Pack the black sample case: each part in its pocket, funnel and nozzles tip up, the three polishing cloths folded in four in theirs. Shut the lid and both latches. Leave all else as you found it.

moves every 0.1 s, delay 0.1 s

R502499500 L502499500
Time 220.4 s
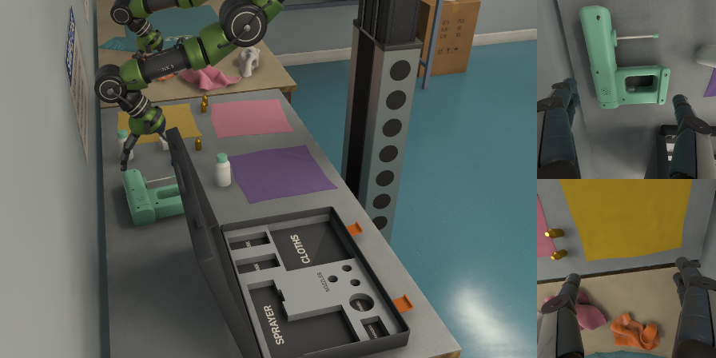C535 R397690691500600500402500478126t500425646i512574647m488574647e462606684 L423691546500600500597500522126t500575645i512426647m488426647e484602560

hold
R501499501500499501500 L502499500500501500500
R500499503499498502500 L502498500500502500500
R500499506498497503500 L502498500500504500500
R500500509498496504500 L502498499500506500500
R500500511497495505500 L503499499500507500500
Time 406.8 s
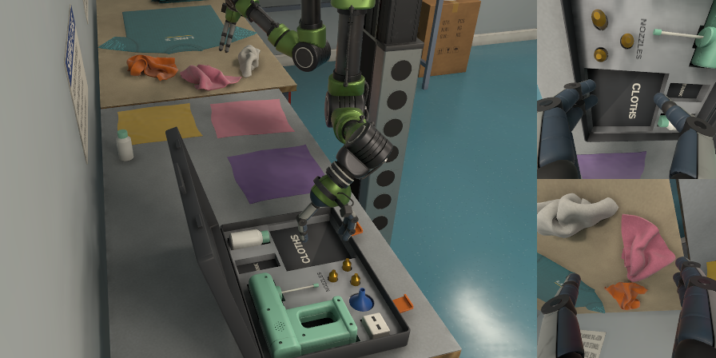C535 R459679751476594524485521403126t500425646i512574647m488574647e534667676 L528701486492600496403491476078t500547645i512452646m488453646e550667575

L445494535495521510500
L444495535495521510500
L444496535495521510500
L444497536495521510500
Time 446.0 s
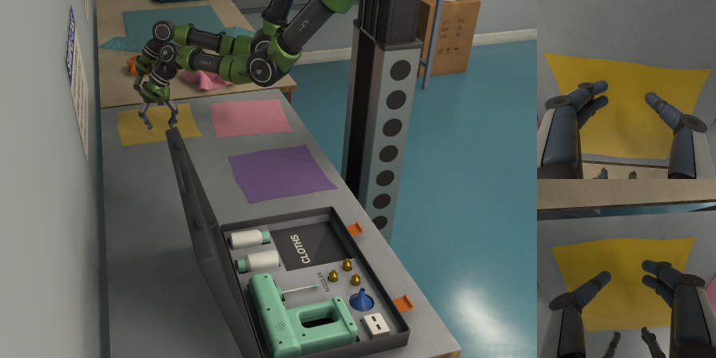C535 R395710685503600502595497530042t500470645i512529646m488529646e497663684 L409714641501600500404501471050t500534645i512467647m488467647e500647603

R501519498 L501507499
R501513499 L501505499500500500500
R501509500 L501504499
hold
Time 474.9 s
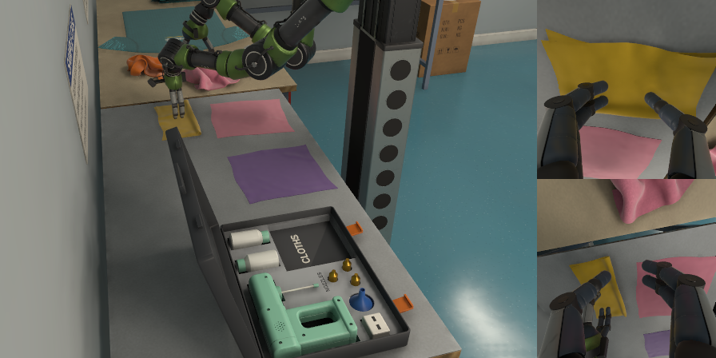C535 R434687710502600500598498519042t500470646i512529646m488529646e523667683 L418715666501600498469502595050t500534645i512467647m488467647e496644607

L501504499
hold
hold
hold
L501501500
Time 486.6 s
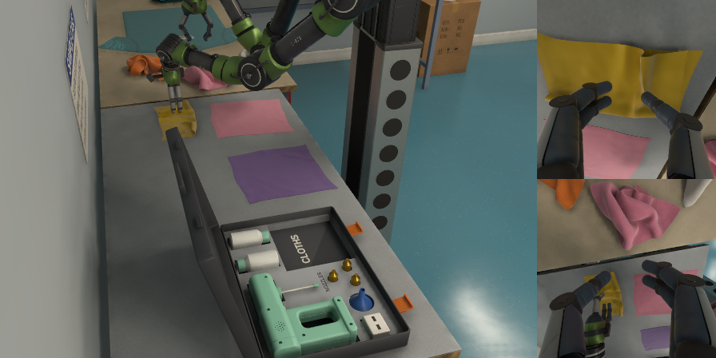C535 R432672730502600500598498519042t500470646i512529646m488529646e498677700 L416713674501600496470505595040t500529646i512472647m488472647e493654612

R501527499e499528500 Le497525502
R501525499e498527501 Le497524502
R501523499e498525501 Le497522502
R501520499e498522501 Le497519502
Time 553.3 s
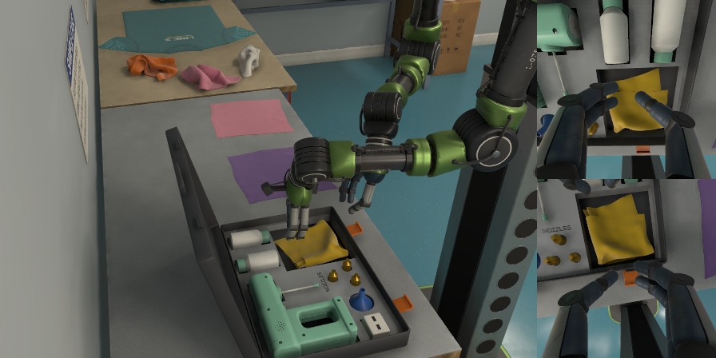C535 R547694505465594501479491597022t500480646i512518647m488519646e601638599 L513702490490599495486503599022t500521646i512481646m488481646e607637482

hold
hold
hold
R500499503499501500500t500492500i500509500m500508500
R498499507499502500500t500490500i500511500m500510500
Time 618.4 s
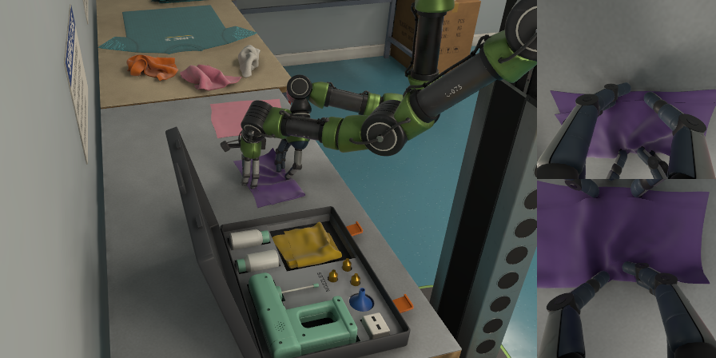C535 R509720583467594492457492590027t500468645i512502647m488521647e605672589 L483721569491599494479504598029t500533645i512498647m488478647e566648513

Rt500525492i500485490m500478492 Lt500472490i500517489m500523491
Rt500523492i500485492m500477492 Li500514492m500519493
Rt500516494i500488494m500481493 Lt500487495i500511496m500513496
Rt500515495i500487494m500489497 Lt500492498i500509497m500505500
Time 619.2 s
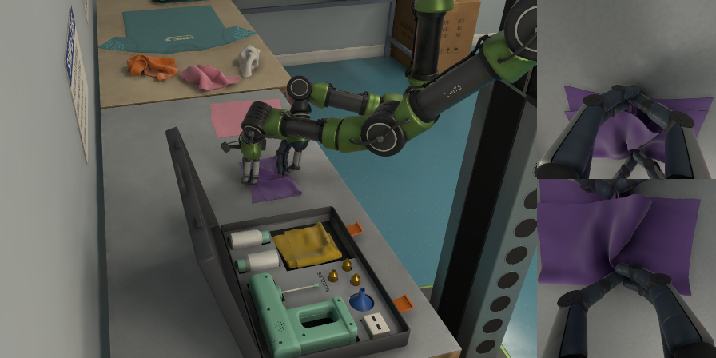C535 R509721583467594493457492590000t500487640i512493643m488503643e605672589 L483722568491599494479504598000t500514642i512507643m488497643e566648513

Rt500513495m500488495 Li500502499
Lm500501500
Lt500496499
Rm500488494 Lm500502500
Rt500513494i500488492
L501499499
R501500498 L501498499
R501498499 L501496499
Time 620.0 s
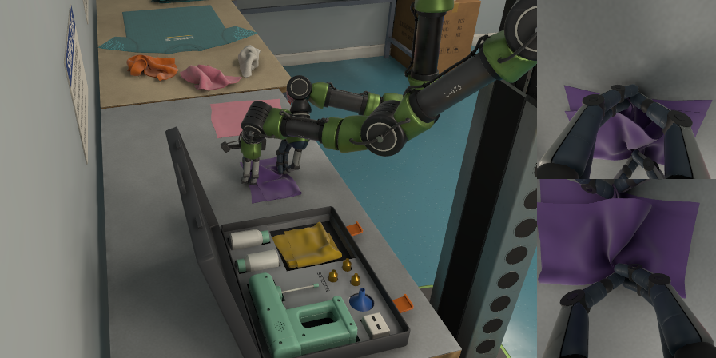C535 R509721583467594493457492590000t500489640i512493643m488502643e605672589 L483722568491599494479504598000t500513643i512507643m488498644e566648513

R502495499500500501500m500488494 L501493499
R502492499m500488494 L501490500
R502490499t500511495i500488493m500492496 L501488500
R501488499499500501500t500505499i500493496m500497499 L501488500
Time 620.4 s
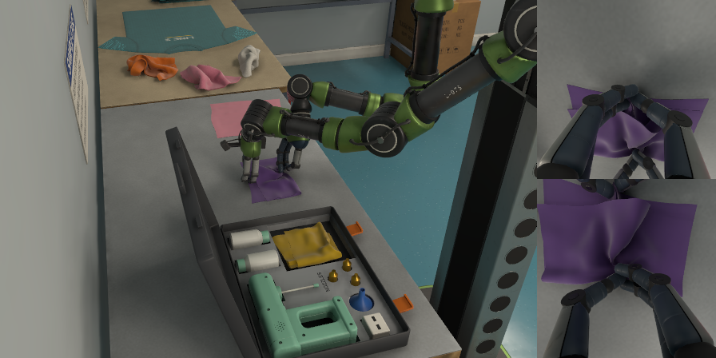C535 R509720583467594493457492590000t500490640i512493643m488497641e606672589 L483720568491599494479504598000t500513643i512507643m488498644e567649513

R501488499t500499501i500497498m500502501 L501488499
R501488500499500501500t500500501i500497498m500501501 L501488499
R501488500t500504499i500494497m500498500 L501488499
R501488500500500501500t500497504i500506503m500503504 L501488499
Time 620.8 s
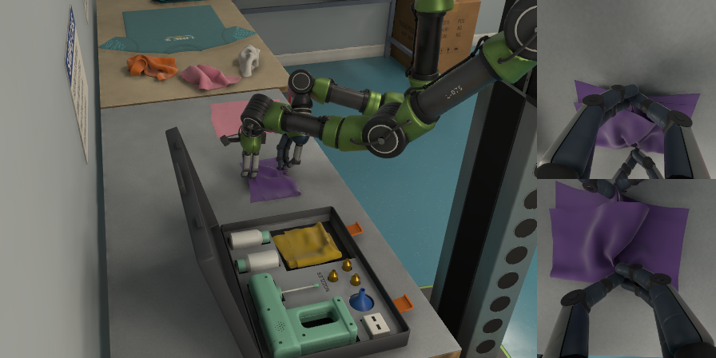C535 R509716583466594492457492590000t500488642i512494644m488498643e606672589 L483716568491599494479504598000t500513643i512507643m488498644e567649513

R501488499500500501500t500497504i500508503m500505504 L502488499
R501489499t500499503i500509502m500505503 L501489500
R501489499500500501500t500503501 L501489500
R501491499500500501500t500505500i500503500m500502500 L501491500
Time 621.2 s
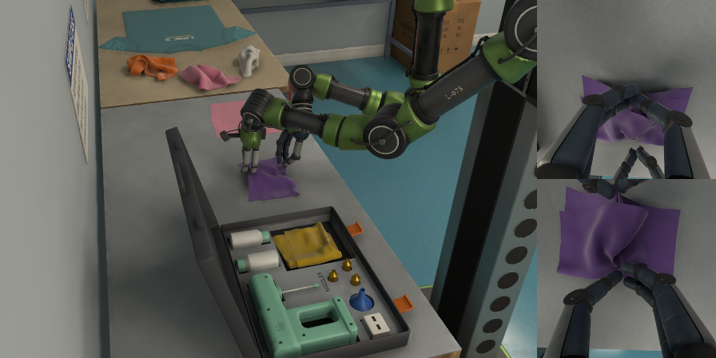C535 R510712583465593492457492590000t500487645i512502646m488502646e606672589 L483713568491599494479504598000t500513643i512507643m488498644e568650512

Rt500505500
Rt500505500 L501497499
Rt500503499i500497499m500498499
Rt500508496i500493497m500493497
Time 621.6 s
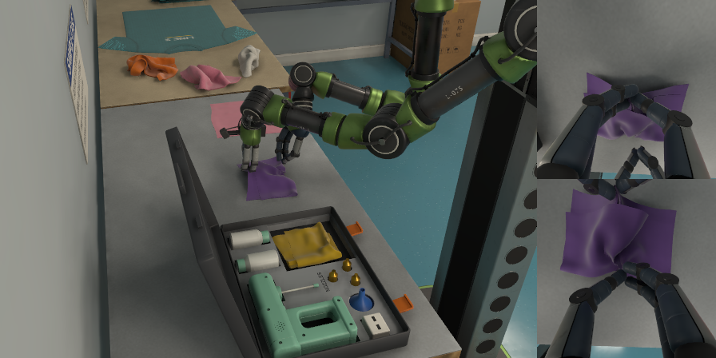C535 R509711583464593492457492590000t500492646i512504647m488504646e606672589 L483711569491599494479504598000t500513643i512507643m488498644e568650512

R501500499t500502497i500499498m500499498
R500500498500501500500t500490500i500512500m500512500
R499501496501502500500t500482501i500519501m500520501
R498501495t500482502i500521502m500520502
R498502494502503500500i500514501
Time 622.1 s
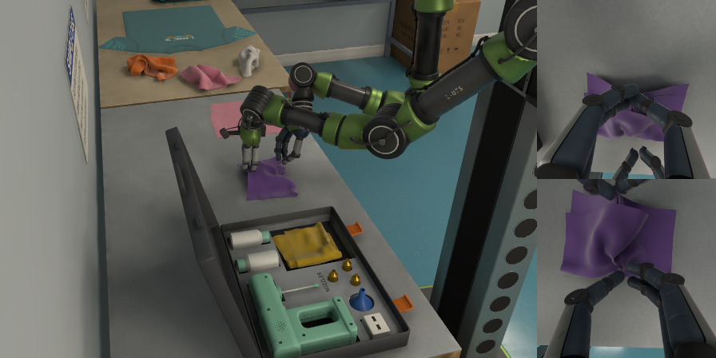C535 R509711583465593492458492590009t500485645i512511646m488512646e606672589 L483711569491599494479504598000t500513643i512507643m488498644e568650512

R498502494502503500500
R498502493502503500500m500503500 L501499500
R498502494502503501500
R498503494501503501500
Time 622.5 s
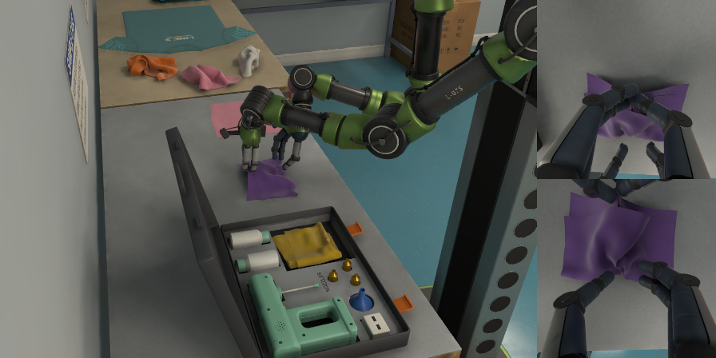C535 R508712581465593495461490591033t500474646i512525647m488524647e606672589 L483711568491599494479504598000t500513643i512507643m488498644e568650512

R499505495
R500508496
R500511498501501500500
R501512499
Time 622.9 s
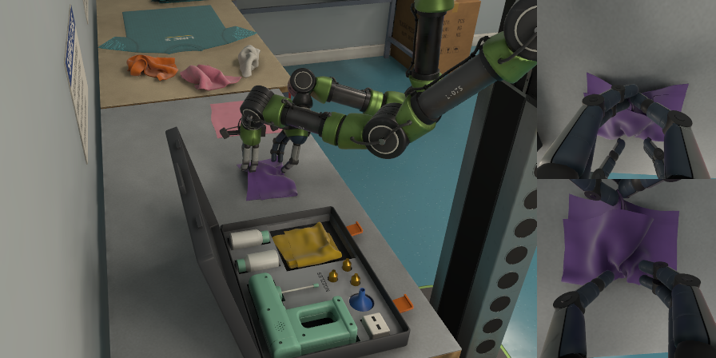C535 R508713580464593497463489592034t500474646i512525647m488525647e607672589 L483711569491599494479504598000t500513643i512507643m488498644e568650512

R501513499
R501512499500500500500
R501512499
R501510500
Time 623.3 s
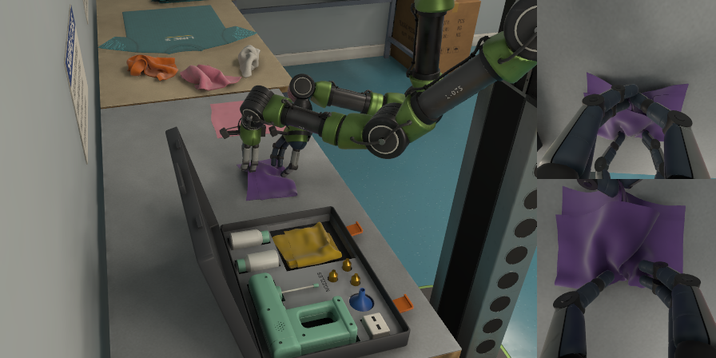C535 R507718580464593498464488592034t500474646i512525647m488525647e607671589 L483711569491599494479504598000t500513643i512507643m488498644e568650512

R501508500
R501506500
R501504499
hold
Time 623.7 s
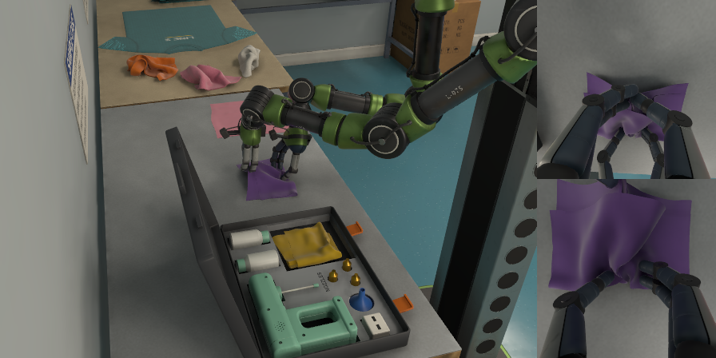C535 R507720580464593497463489592034t500474645i512525647m488525647e607671589 L483711569491599494479504598000t500513643i512507643m488498644e568650512

R501504500
hold
Rt500498501
hold
Rt500497501
Rt500501501i500496500m500496500
Rt500504501i500494500m500495500
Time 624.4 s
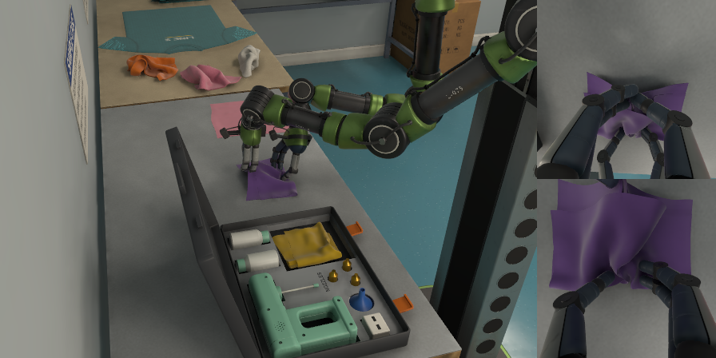C535 R507720579464593497463489592033t500475645i512525647m488525647e607671589 L483711569491599494479504598000t500513643i512507643m488498644e567650513

Rm500494500
Rt500505500i500494500m500494500
Rt500506500i500494500m500494500
Ri500494500m500494500
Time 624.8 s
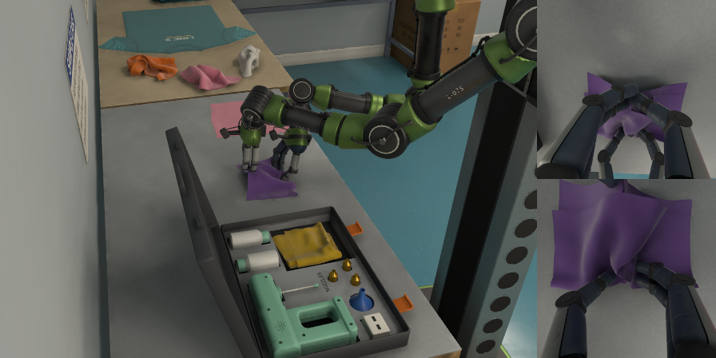C535 R508720579464593496463490592026t500477646i512519647m488520647e607671589 L483711568491599494479504598000t500513643i512507643m488498644e567650512

Ri500494500m500494500
Rt500506499i500494499m500493499
Rt500507499i500494499m500492499
Ri500494500m500498499
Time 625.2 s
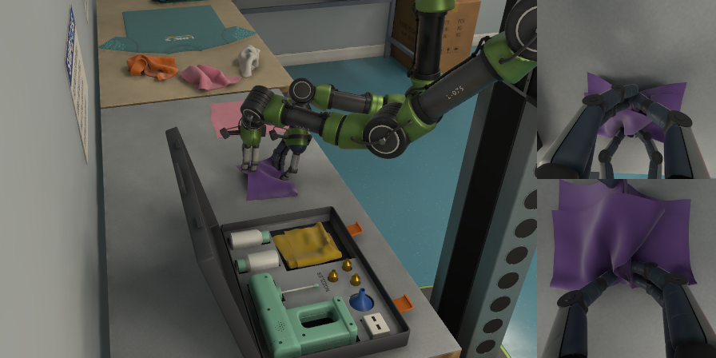C535 R507720579464593497463489592019t500479646i512513647m488516648e607671589 L483711569491599494479504598000t500513643i512507643m488498644e567650513

Rt500506500i500495500
Rt500505500i500495500 L501499499m500502499
Rt500505500i500494500
Rt500501500i500494500m500499500
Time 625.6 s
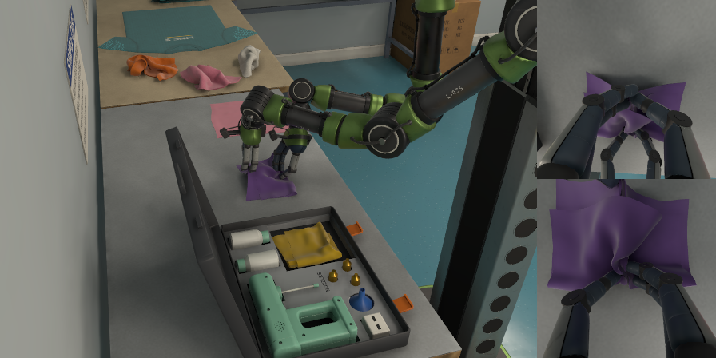C535 R507720579464593497463489592011t500484646i512508647m488516647e607671589 L483711569491599494479504598000t500513643i512507643m488498644e567650513

Rt500502500i500495499
Rt500511496i500491495m500491497
Rt500520491i500484491m500484494
Rt500527485i500479487m500479490
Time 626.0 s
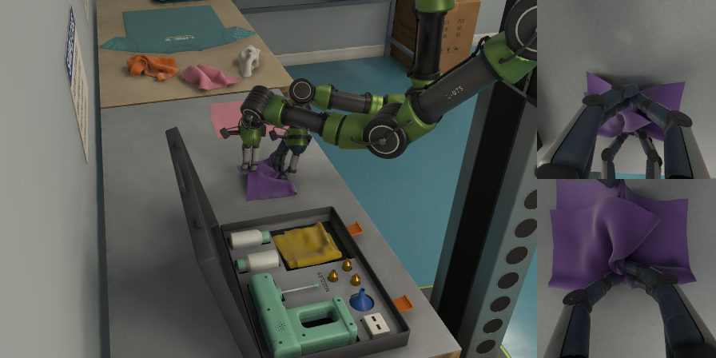C535 R507721580464593497464489592006t500487645i512505647m488515646e607671589 L483711569491599494479504598000t500513643i512507643m488498644e568650512

Rt500523487i500480488m500480491
Rt500520489
Ri500479489m500482493
hold
hold
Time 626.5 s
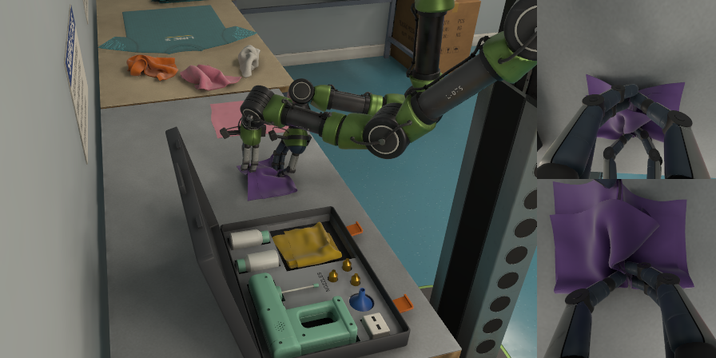C535 R507721580463593498464488592000t500491643i512505646m488512645e607672589 L483711569491599494479504598000t500513643i512507643m488498644e568650512

R503501498
R503500498
R503498498
R503495498
R503492499
R503490500t500518491i500481490m500486494
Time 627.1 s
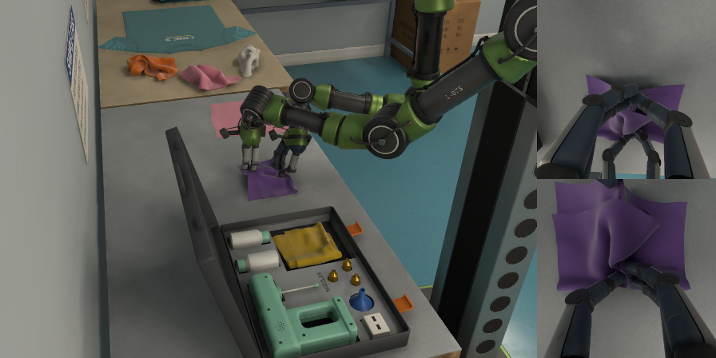C535 R507720580464593498464488592000t500491643i512505647m488510645e607672589 L483711569491599494479504598000t500513643i512507643m488498644e568650512

R503490500t500512494i500485493m500491496
R503490501t500507497i500489495m500495498
R503490501
R504490501
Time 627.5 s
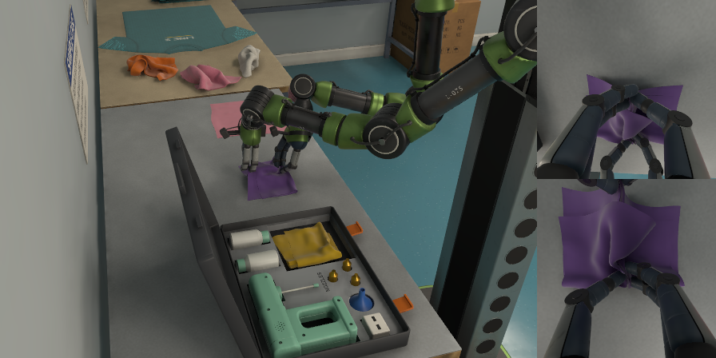C535 R508717580464593497463488592000t500490643i512505647m488510645e607671589 L483711569491599494479504598000t500513643i512507643m488498644e568650512

R504489501t500508497
R504489501
R504490501
R504491501
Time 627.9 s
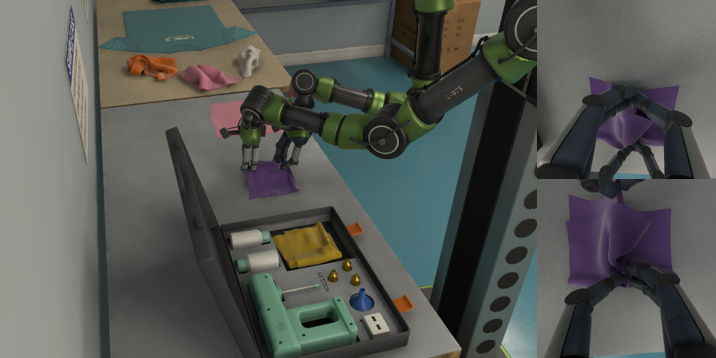C535 R509714580464593497464488592000t500490643i512505647m488510645e608671589 L483711569491599494479504598000t500513643i512507643m488498644e568650512

R503493501
R503494500
hold
hold
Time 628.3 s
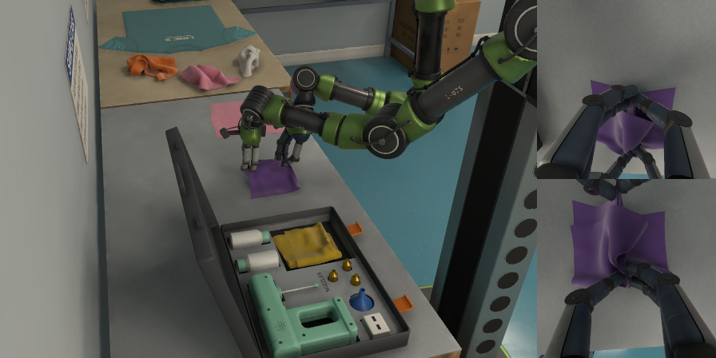C535 R510712581464593497464488592001t500490643i512505647m488510645e608671589 L483711569491599494479504598000t500513643i512507643m488498644e568650512

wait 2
R501498500 L501498499
R501493500e499494500 L501493499e499493500
R501485500e499486500 L501485499e499485500
R501477499e499478500 L501477499e499477500
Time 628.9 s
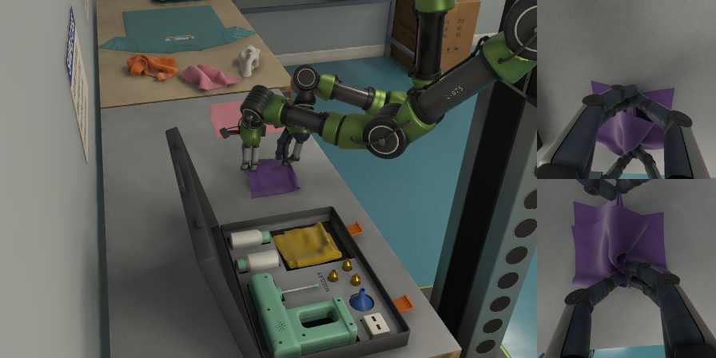C535 R510711581464593497463489592001t500490643i512505647m488510645e608671589 L483710569491599494479504598000t500513643i512507643m488498644e568649512

R501469499e499474500 L501469499e499473500
R502466499e499472500 L501466499e499472500
R501467499e499472500 L501467499e499471500
R501468499e499472500 L501468499e499471500
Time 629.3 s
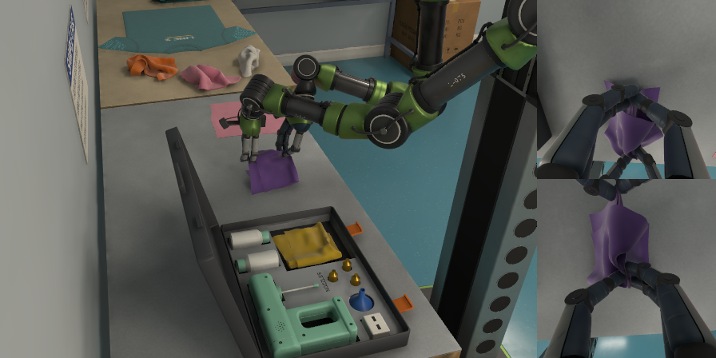C535 R510703581464593497464488592001t500490643i512505647m488510645e608664589 L483702569491599494479504598000t500513643i512507643m488498644e568642512

R501470499e499472500 L501470500e499471500
R501471500e499472500 L501471500e499471500
R501472500e500472500 L501472500e499471500
R502472500e500472500 L501471499e499471500
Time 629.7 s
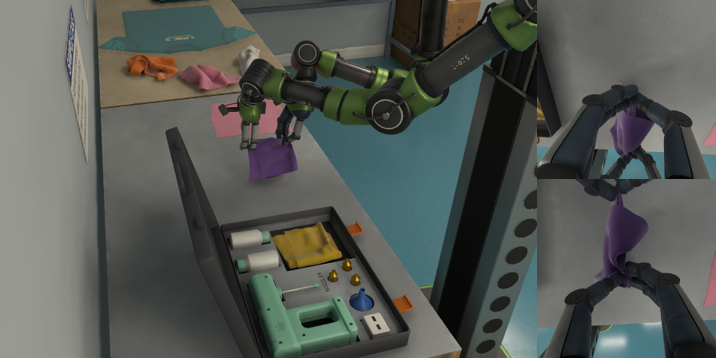C535 R510693581464593497464488592001t500490643i512505647m488510645e608655589 L483692569491599494479504598000t500513643i512507643m488498644e568633512

R502472499e500472500 L501472499e499471500
R502472499e500472500 L501472499e499471500
R501473499e500472500 L501473499e499471500
R501476499e500472500 L501476499e499471500
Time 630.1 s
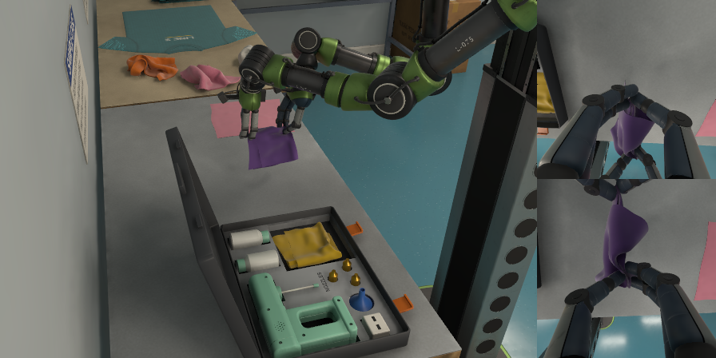C535 R510684581464593497464488592001t500490643i512505647m488510645e608646589 L483683569491599494479504598000t500513643i512507643m488498644e568624512

R501482499e500477500 L501482499e499476500
hold
hold
hold
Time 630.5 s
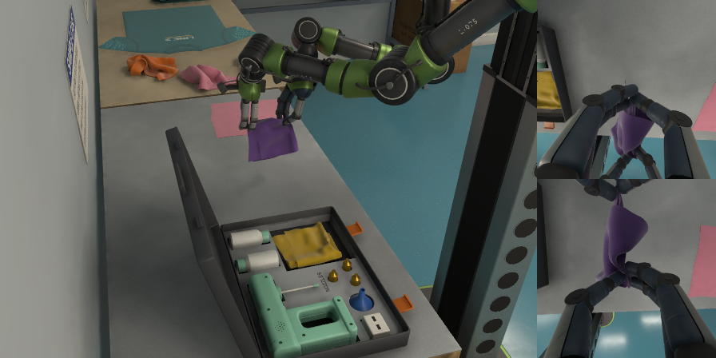C535 R510678581464593497464488592001t500490643i512505647m488510645e608638589 L483677569491599494479504598000t500513643i512507643m488498644e568616512

hold
hold
hold
hold
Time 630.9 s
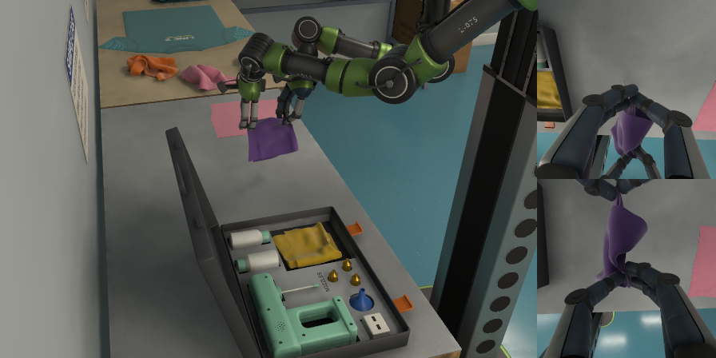C535 R510678581464593497464488592001t500490643i512505647m488510645e608638589 L483677569491599494479504598000t500513643i512507643m488498644e568616512

hold
hold
hold
hold
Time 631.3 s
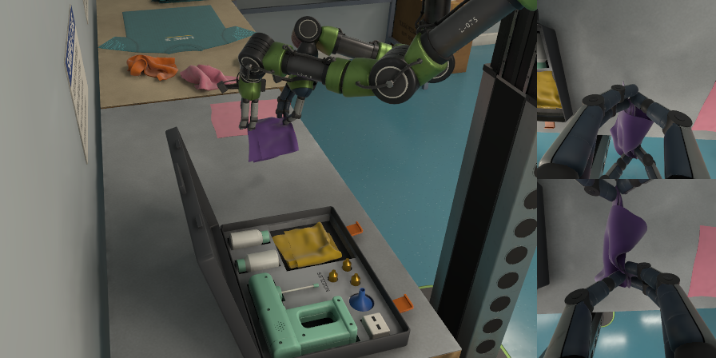C535 R510678581464593497464488592001t500490643i512505647m488510645e608638589 L483677569491599494479504598000t500513643i512507643m488498644e568616512

hold
hold
hold
hold
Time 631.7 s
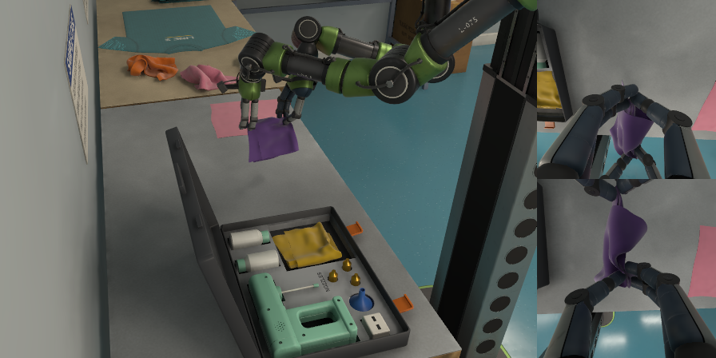C535 R510678581464593497464488592001t500490643i512505647m488510645e608638589 L483677569491599494479504598000t500513643i512507643m488498644e568616512

hold
hold
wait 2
R502499498 L502499498
R503499496 L502499496
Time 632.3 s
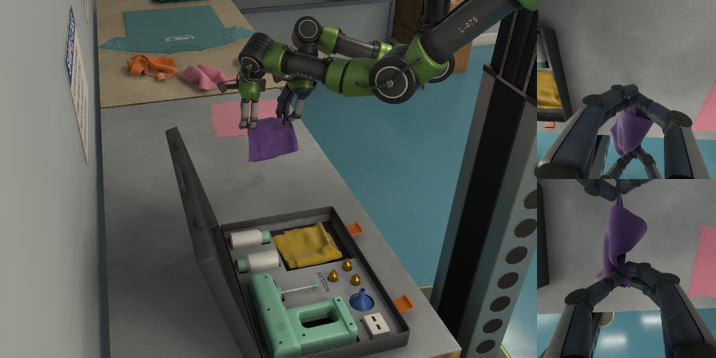C535 R510678581464593497464488592001t500490643i512505647m488510645e608638589 L483677569491599494479504598000t500513643i512507643m488498644e568616512

R504499492 L504498492
R505499488 L505498488
R507498483500501500500 L506498484
R508498479 L507498480
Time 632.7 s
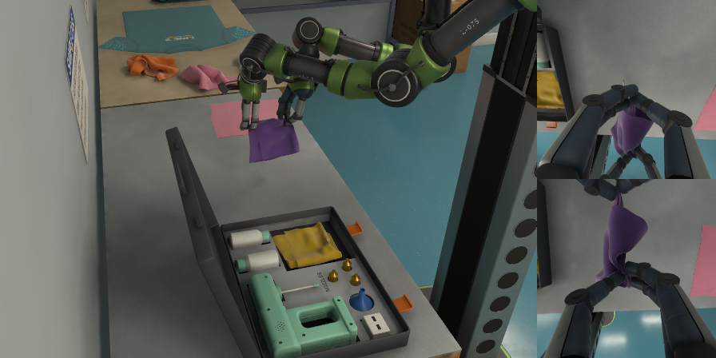C535 R510678578464593498464488592001t500490643i512505647m488510645e609638589 L484677566491599494479504598000t500513643i512507643m488498644e569617511

R510497475 L509498475
R511497471500501500500 L510497472500501500500
R513497466500502501500 L511497467t500495498i500503498m500503499
R513497463 L512497465t500492497i500505497m500505498
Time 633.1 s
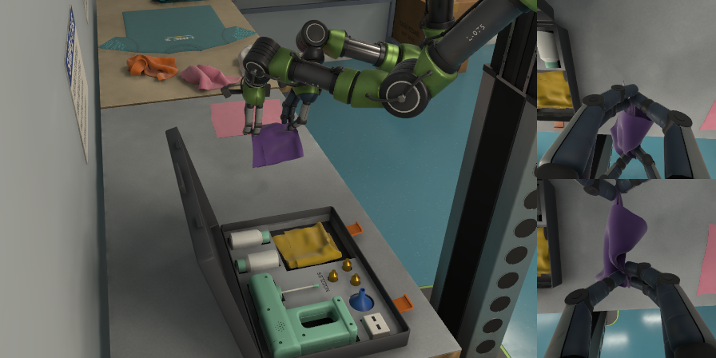C535 R513677571464593498465488593000t500490643i512505647m488510645e612637591 L487676559491599494480504598000t500513643i512507643m488498644e573621507

R514497461t500510496i500487494m500493497 L513497463t500490495i500507496m500506497
R515497460499502500500t500513494i500485493m500491496 L514497462t500487494i500509495m500508496
R515497460t500515493i500483492m500489495 L514497461500501500500t500485493i500510494m500510495
R515497460499502500500t500517491i500481490m500487494 L513497461t500484492i500512493m500512494
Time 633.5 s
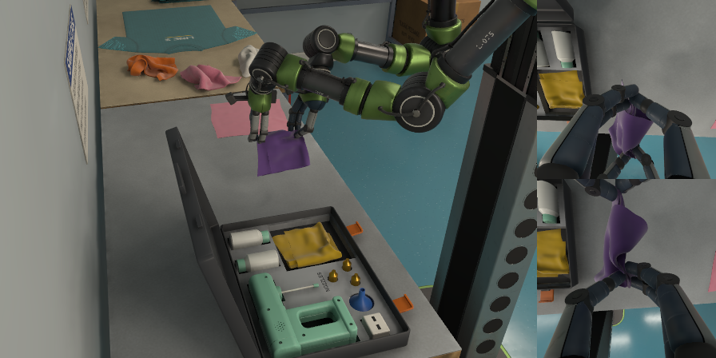C535 R517676558464593499467488594000t500491643i512505647m488510645e615637594 L491676547491599495480504598000t500512642i512507643m488499643e578626501

R515497460t500520490i500480489m500485493 L513497461
R515497460500502500500t500521488i500479488m500484492 L513497462i500511493
R515497460t500520489 L513497461
R515496459500502500500 L513497462500501500500
